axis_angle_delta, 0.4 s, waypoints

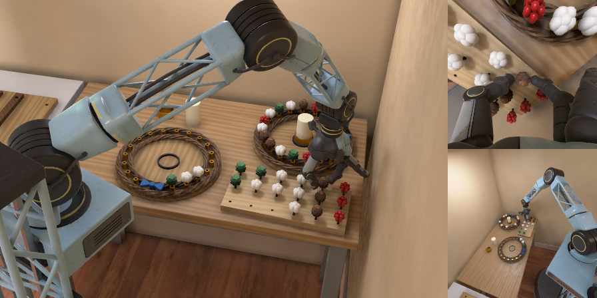R 754 -307 65, -1 0 -100, 85 -53 -1, 31, tips 0 -28 176, 30 122 160, 0 26 178, -30 122 160. Base. Camera -499 -821 1271, 63 44 -64, 57 -82 1

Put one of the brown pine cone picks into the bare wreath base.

position: 0.0 0.0 0.8; gripper: 1.1; thumb: 0.0 0.6 -0.2; index: 0.0 0.3 -0.3; middle: 0.0 -0.8 -0.2; ring: 0.0 0.3 -0.3
base: 0.0 0.0 0.0
